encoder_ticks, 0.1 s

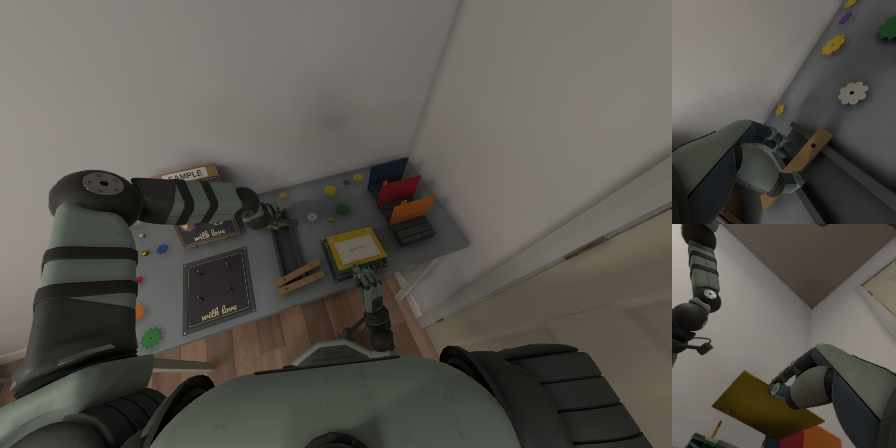R joints -6 24 108 90 -81 -42 -134, 350 -84 90, 94 35 -1, 8 -19 98, 0, tips 13 34 104, 15 43 105, 5 38 52, -8 36 47. L joints 100 21 45 93 37 28 -18, 563 147 34, 0 1 -100, -100 -6 0, 29, tips 12 -19 105, 20 -60 106, 5 -60 106, -9 -34 55. Torso joints 765. Base. Head -6 57. Camera 122 -7 684, 53 -5 -84, -10 -99 0
1982,2318,3282,3069,1125,1569,521,0,13,34,104,15,43,105,5,38,52,-8,36,47,3186,2292,2555,3107,2474,2371,1843,29,12,-19,105,20,-60,106,5,-60,106,-9,-34,55,765,0,0,2048,1982,2701

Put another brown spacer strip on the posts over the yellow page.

1984,2307,3317,3043,1163,1550,516,0,16,45,100,16,33,101,5,38,52,-8,36,47,3165,2283,2552,3091,2464,2379,1844,24,12,-22,105,20,-56,106,5,-56,106,-9,-34,55,765,0,0,2048,1982,2701
